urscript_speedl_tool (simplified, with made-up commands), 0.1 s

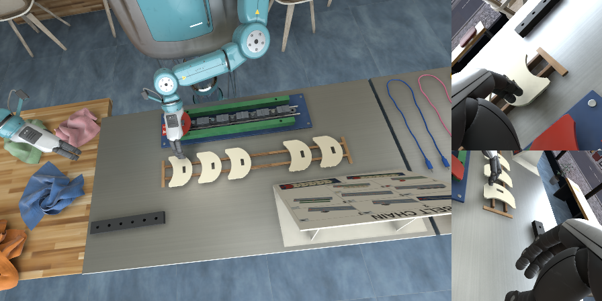R -548 583 249, 0 100 0, 87 0 -50, 27, tips 15 26 124, 23 68 125, 6 68 125. L -233 694 327, -1 100 6, -9 -6 99, 96, tips 15 22 117, 21 -114 119, 4 -115 120. Base. Camera 736, -9 93 37, 100 10 0

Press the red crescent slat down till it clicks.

right: speedl(in_tool([0.000, 0.000, 0.000, 0.00, 0.00, 0.00]), a=5)
right: rq_move(181)
right: set_thumb([0.000, 0.000, 0.000])
right: set_index([0.000, 0.000, 0.000])
right: set_middle([0.000, 0.000, 0.000])
left: speedl(in_tool([0.006, -0.038, -0.109, 0.00, 0.00, 0.00]), a=5)
left: rq_move(0)
left: set_thumb([0.000, 0.000, 0.000])
left: set_index([0.000, 0.000, 0.000])
left: set_middle([0.000, 0.000, 0.000])
set_base([0.000, 0.000, 0.00])
